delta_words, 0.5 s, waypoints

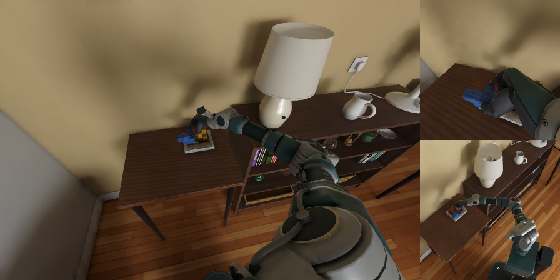R -92 560 571, -60 79 -15, -26 -1 97, 30, tips 15 16 124, 15 77 125, 6 45 63, -10 42 56, -22 42 51. Base. Head -34 47. Camera 701, 0 73 68, 100 0 0

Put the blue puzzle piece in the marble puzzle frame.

R right 69 down 25 away 44 cw 3 close 16t501513498i501486498m500500500r500499501l500500500 B500500500
